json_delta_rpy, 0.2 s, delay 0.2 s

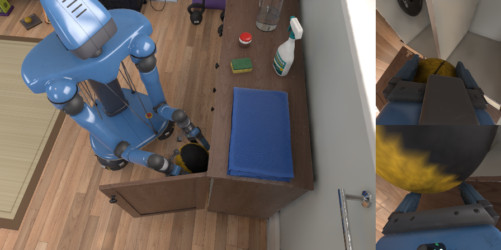R 635 53 492, 39 45 -80, 77 31 55, 94. L 574 225 495, 83 11 -55, 53 16 83, 94. Camera 1007 -163 1836, -39 27 -88, 60 80 -3

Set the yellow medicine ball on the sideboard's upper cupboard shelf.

{"right": {"position": {"x": 12.7, "y": 20.1, "z": 16.2}, "rotation": {"roll": 1.3, "pitch": -3.4, "yaw": 1.4}}, "left": {"position": {"x": 10.2, "y": 15.3, "z": 16.9}, "rotation": {"roll": 0.9, "pitch": -3.6, "yaw": 1.1}}}
